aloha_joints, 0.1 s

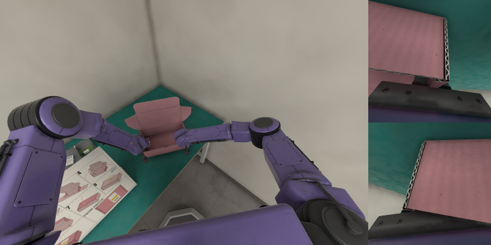R joints 73 22 69 86 -125 -78 100, 579 -96 828, 60 -16 -79, -10 95 -28, 30. L joints 109 2 16 97 -129 -31 147, 554 167 825, 52 5 -85, -10 99 0, 13. Torso joints 826. Base. Head -9 52. Camera 118 -13 1536, 62 -10 -78, -16 -99 0
[1.904, 0.037, 0.276, 1.697, -2.246, -0.536, 2.566, 0.14, 1.282, 0.382, 1.200, 1.499, -2.184, -1.366, 1.752, 0.31, 0.826, 0.000, 0.000, 0.000, -0.160, 0.902]

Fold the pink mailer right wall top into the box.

[1.886, 0.043, 0.282, 1.690, -2.264, -0.561, 2.585, 0.00, 1.269, 0.375, 1.197, 1.472, -2.208, -1.331, 1.755, 0.31, 0.825, 0.000, 0.000, 0.000, -0.160, 0.902]
